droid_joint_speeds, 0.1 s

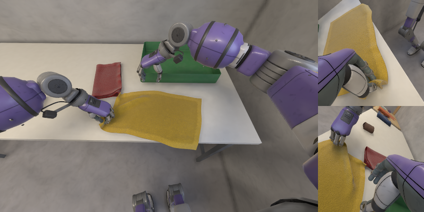R joints 97 38 -71 88 91 -60 -28, 556 -58 123, 1 4 -100, 32 95 4, 51, tips 15 14 124, 21 79 126, 4 80 126, -13 80 122. L joints 95 56 -86 105 93 -65 -53, 435 183 34, 4 24 -97, 13 96 24, 4, tips 15 -41 123, 21 -60 125, 4 -61 125, -13 -63 124. Torso joints 417. Base. Head -12 56. Camera 161 -15 486, 55 -12 -83, -21 -98 0

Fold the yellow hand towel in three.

[-0.12, 0.31, 0.06, 0.26, 0.00, 0.05, 0.01, 0.47, 0.000, 0.000, 0.000, 0.000, 0.000, 0.000, 0.000, 0.000, 0.000, 0.000, 0.000, 0.000, 0.00, 0.07, 0.05, 0.05, 0.07, 0.01, -0.03, 0.45, -0.002, 0.031, -0.008, 0.004, -0.075, -0.006, 0.008, -0.013, 0.000, 0.000, 0.000, 0.000, 0.000, 0.000, 0.000, 0.00, 0.00, 0.00]
